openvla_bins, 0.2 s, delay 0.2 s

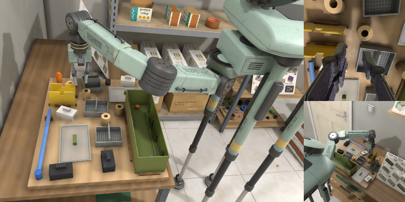R -292 -91 1031, -15 76 63, 95 -6 30, 27. Base. Camera 779, 16 -76 -63

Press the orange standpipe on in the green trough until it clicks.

99 111 149 128 125 124 57 128 128 128
